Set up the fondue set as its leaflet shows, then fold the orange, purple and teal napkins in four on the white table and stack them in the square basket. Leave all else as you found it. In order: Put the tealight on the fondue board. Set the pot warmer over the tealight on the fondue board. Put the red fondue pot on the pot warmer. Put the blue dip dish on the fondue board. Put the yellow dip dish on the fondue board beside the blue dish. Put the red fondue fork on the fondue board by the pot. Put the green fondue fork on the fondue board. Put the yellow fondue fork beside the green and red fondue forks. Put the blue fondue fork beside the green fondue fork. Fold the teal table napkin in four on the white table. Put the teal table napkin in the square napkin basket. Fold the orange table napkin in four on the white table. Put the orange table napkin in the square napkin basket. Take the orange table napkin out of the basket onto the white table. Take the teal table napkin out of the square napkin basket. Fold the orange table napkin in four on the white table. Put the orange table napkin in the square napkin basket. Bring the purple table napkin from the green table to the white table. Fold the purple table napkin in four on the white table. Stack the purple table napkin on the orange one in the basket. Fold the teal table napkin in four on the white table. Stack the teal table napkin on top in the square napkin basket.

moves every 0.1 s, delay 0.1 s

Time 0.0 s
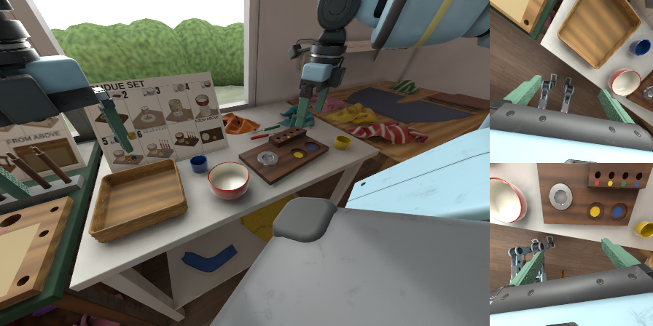C540 R544545352500600500563500578110e609496310 L443535292500600501563499578110e423499219 E449540

hold
E508498
E529495
E559489
E592483
E620477
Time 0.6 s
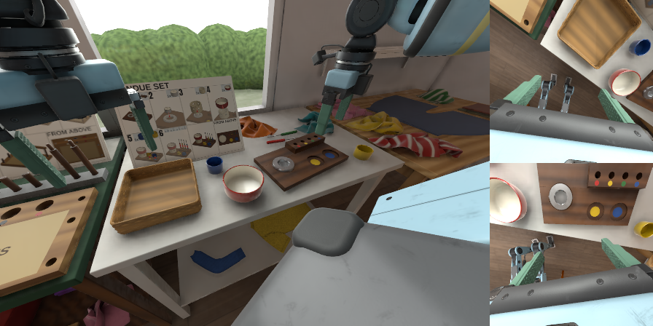C538 R562545344500600500574500568110e620497293 L453535299500600501574499568110e423499231 E458539

E641474
E652472
E653471
E644473
E625476
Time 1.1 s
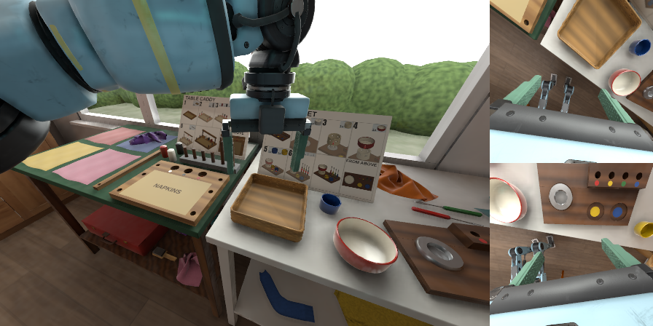C530 R626549268500600500600500498110e633500191 L516539311501600500600499498110e447503282 E501530

E596482
E561488
hold
hold
hold
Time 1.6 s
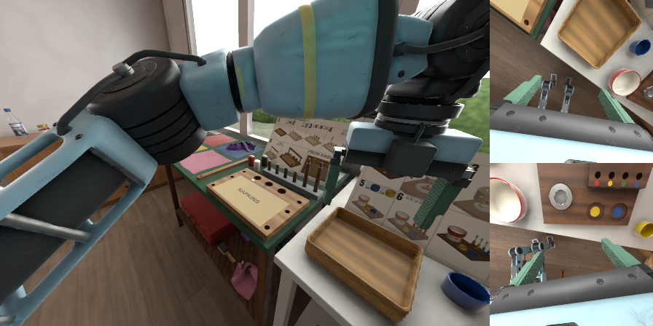C525 R633551213500600500590500457110e608502140 L550541297501600500591499457110e475505298 E525526

hold
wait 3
E489507
E464521
E430539
E398557
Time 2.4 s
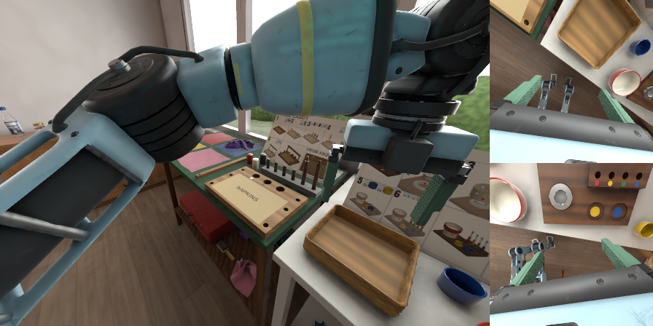C527 R633550218500600500592500461110e611501144 L547540299501600500592499461110e472504297 E523527

E376569
E367574
E374569
E397557
E433537
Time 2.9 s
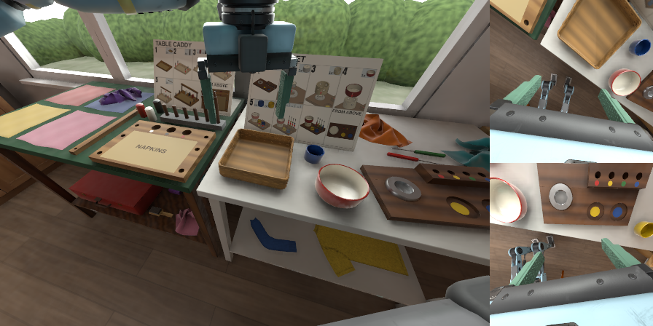C546 R613542300500600500598500521110e637493227 L496532316500600501598499522110e436496271 E488547

hold
hold
hold
hold
hold
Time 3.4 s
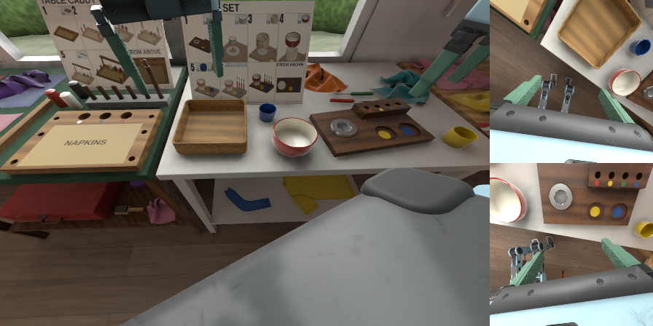C554 R593539326500600500590500543110e634491261 L476530315500600501590499544110e428493257 E474554

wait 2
B499499502
B498496508
B495491515
B493487522
B491483529
B489480535
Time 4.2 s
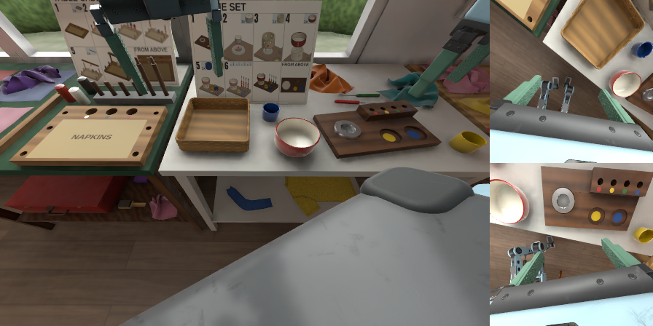C554 R593539326500600500590500543110e634491260 L476530315500600501590499544110e427493258 E474554

B487476542
B485473547
B484470552
B483467556
B482465560
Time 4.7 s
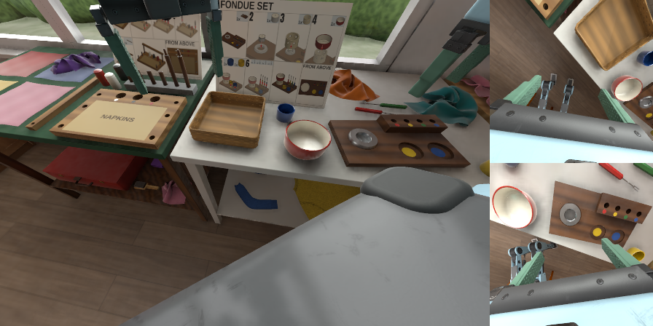C554 R593539326500600500590500543110e634491259 L476530315500600501590499544110e427493259 E474554

B481463564
B481462566
B480461568
B480460569
B480460568
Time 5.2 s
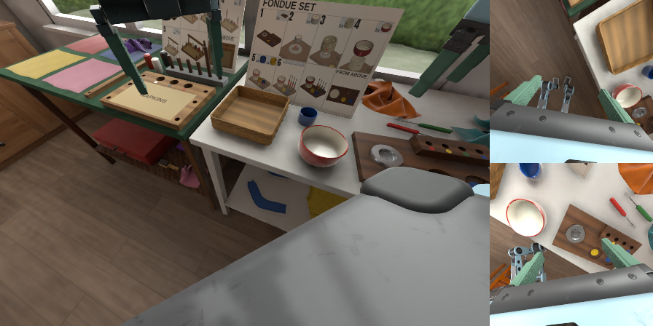C554 R593539326500600500590500543110e633491258 L476530315500600501590499544110e427493260 E474554

B480460568
B480461567
B481462565
B482464562
B482466559
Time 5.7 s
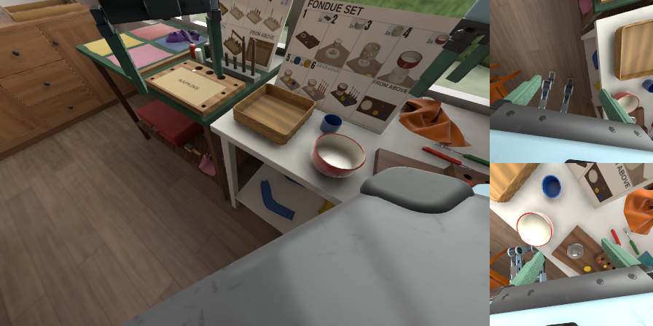C554 R593539326500600500590500543110e633491258 L476530315500600501590499544110e427493260 E474554

B483469555
B485472549
B487475544
B488478538
B490481533
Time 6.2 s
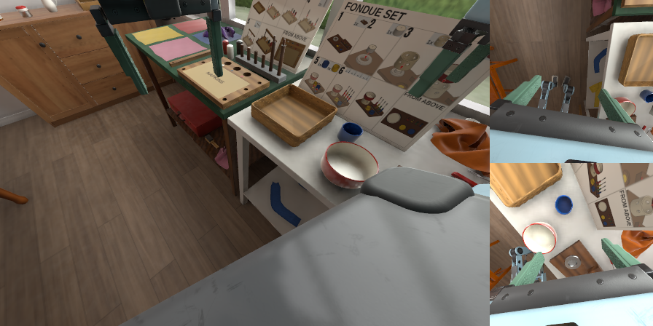C554 R593539326500600500590500543110e634491259 L476530315500600501590499544110e427493259 E474554

B492485526
B494489519
B496493512
hold
hold
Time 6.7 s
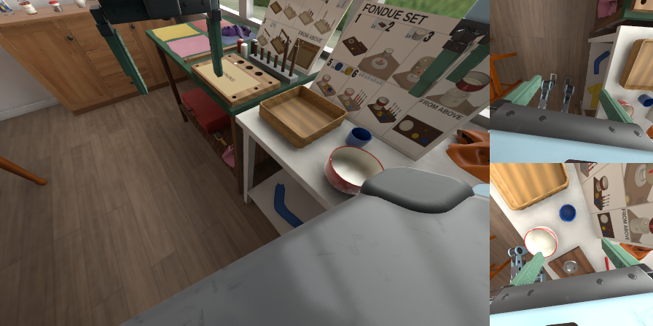C554 R593539326500600500590500543110e634491261 L476530315500600501590499544110e427493257 E474554

hold
hold
hold
R510500493500501500500
R520500486500503500500
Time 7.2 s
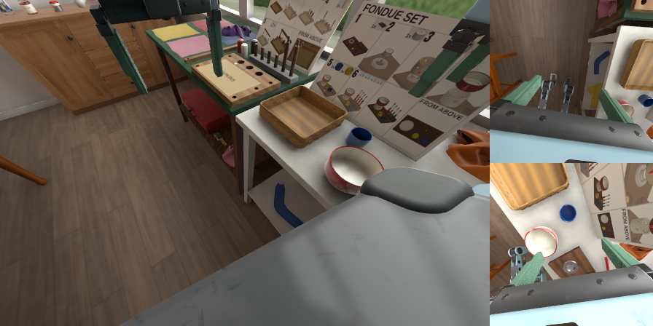C554 R593539326500600500590500543110e634491261 L476530315500600501590499544110e428493257 E474554

R529500480501505499500
R535501477501506499496
R539501475501506499500
R539501474500507499500
R539501475500507499500
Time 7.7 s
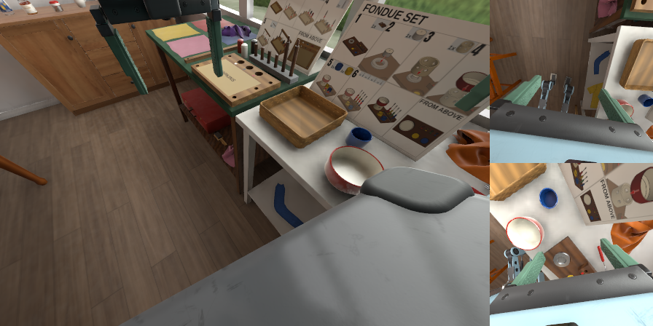C554 R611540314501600502594498534106e638494244 L476530315500600501590499544110e428493257 E474554

R538501476500507499496
R539502476501507499500e503516470
R539502476501508499500e504519472
R540503477500508499500
R540503478501509498493
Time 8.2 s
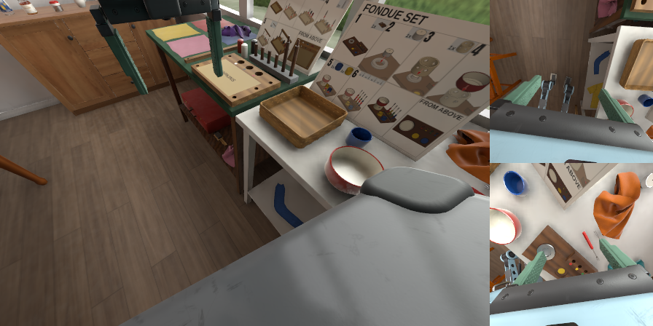C554 R632541301502600503598497521102e639500226 L476530315500600501590499544110e427493257 E474554

R540504483503510498500e500516479
R543505489505512498496e504523486
R544507499505512498500e505518495
R544508508505511497497
R542509516505510497500
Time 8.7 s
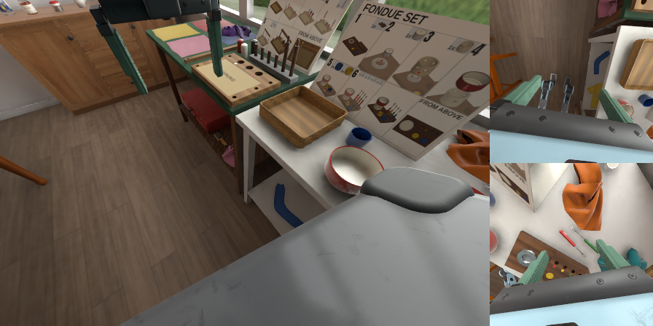C554 R655543296506599509600494501088e640508217 L476530315500600501590499544110e427493257 E474554

R541509520505510498496
R540509522505509498500
R540509525505509498497
R538509527505509498500
R535509527504508498500
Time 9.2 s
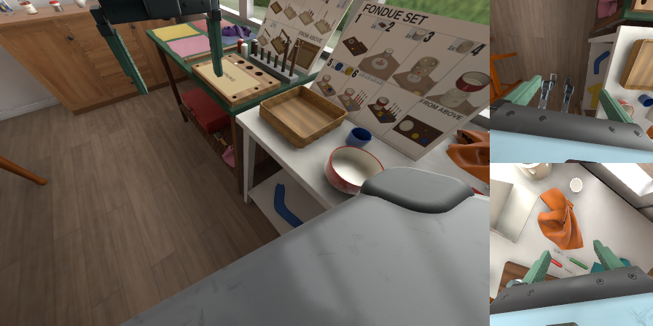C554 R677548307511598516598492482081e643511226 L476530315500600501590499544110e428493257 E474554

R527507522503506498500
R517504515503504498500
R508502508
hold
hold
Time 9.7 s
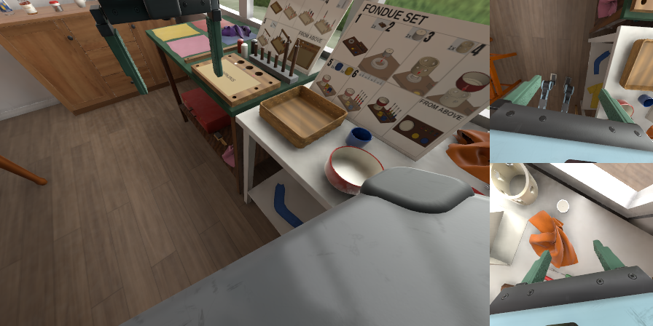C554 R687551315515597520596491474081e646513236 L476530315500600501590499544110e428493257 E474554

hold
R502500507500504500497
R505501515500509501495
R506504521500512502500
R507506524500515502500
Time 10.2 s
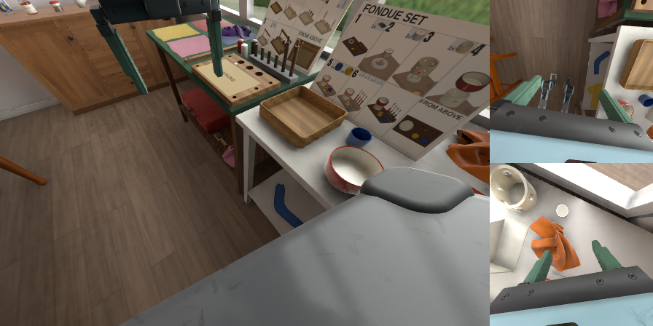C554 R688551318516597519594491468076e646513240 L476530315500600501590499544110e428493257 E474554

R507508525501516501500
R507511524501516501495
R507514522501516501500
R507516522500516501500
R507519521500515502500
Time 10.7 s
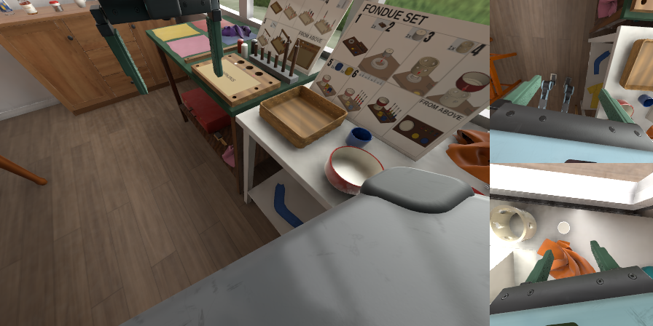C554 R692558331517597514580495440071e645515255 L476530315500600501590499544110e428493257 E474554

R507523520501515502495
R507530518502515502500
R505534515502514502500
R503529511501510502500
R503519507501506501500
